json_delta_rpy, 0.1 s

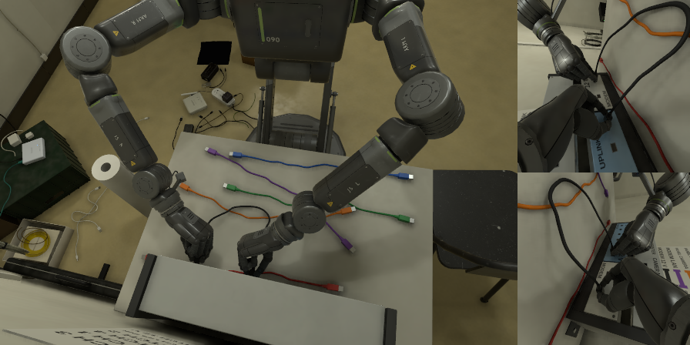R 640 -161 852, 70 -2 -71, 6 100 3, 1, tips 13 36 123, 16 60 125, 7 45 63, -10 43 56, -22 41 51. L 653 -19 852, 71 -7 -71, 6 100 -4, 2, tips 14 -34 124, 16 -58 125, 7 -45 63, -10 -43 56, -22 -42 51. Camera 756 89 1653, -41 -15 -90, -17 98 -9

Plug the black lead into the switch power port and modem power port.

{"right": {"position": {"x": 3.4, "y": 0.1, "z": -0.4}, "grip": 0.00, "thumb": {"thumb_x": 0.4, "thumb_y": 3.3, "thumb_z": -1.6}, "index": {"index_x": 1.1, "index_y": -3.4, "index_z": -2.5}}, "left": {"position": {"x": 3.7, "y": 0.0, "z": -0.2}, "grip": 0.00, "thumb": {"thumb_x": 1.8, "thumb_y": -3.1, "thumb_z": -1.1}, "index": {"index_x": 1.0, "index_y": 3.8, "index_z": -1.1}}}
